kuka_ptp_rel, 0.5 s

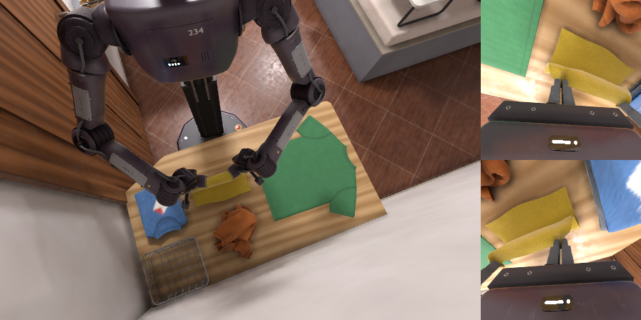R joints 34 26 -59 82 -83 -40 143, 377 -91 104, -13 8 -99, -22 -97 -5, 4. L joints 30 29 -58 88 -81 -41 155, 361 92 105, -10 -10 -99, 42 -90 5, 4. Torso joints 919. Base. Camera 600 34 1159, -25 7 -96, 21 98 1

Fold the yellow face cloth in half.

R: PTP_REL {A1 1.58, A2 -0.62, A3 -0.60, A4 -2.03, A5 -0.16, A6 0.50, A7 -4.35}
R: GRIP(2.9)
L: PTP_REL {A1 -0.86, A2 -0.09, A3 0.59, A4 0.86, A5 0.28, A6 -0.61, A7 3.67}
L: GRIP(1.8)
SET_base({forward -2.6, left 30.4, turn_left -4.10})
